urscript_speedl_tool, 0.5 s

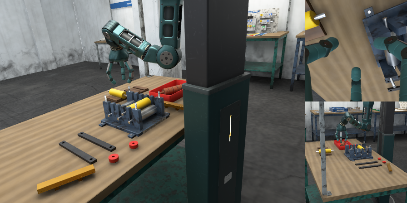R -171 262 1009, 0 100 -1, -2 -1 -100, 65, tips 0 -41 153, 35 20 153, -35 20 153. Base. Camera 411, -3 36 93, 100 9 0

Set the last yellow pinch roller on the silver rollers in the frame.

speedl(in_tool([-0.063, -0.115, 0.057, 0.00, 0.00, 0.68]), a=5)
rq_move(144)
set_thumb([0.000, 0.000, 0.000])
set_index([0.000, 0.000, 0.000])
set_middle([0.000, 0.000, 0.000])
set_base([0.000, 0.000, 0.000])
